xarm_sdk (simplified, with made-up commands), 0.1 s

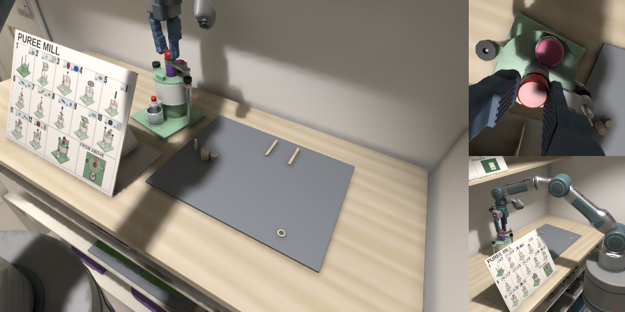R 685 234 215, 0 0 -100, 8 -100 0, 28. Base. Camera 113 -322 546, 64 36 -68, 54 -84 6
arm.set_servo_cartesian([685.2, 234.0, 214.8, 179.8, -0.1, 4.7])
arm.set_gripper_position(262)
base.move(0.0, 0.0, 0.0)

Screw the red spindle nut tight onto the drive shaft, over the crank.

arm.set_servo_cartesian([678.3, 236.4, 214.4, 180.3, -0.3, -24.1])
arm.set_gripper_position(169)
base.move(-0.1, 0.0, 0.0)
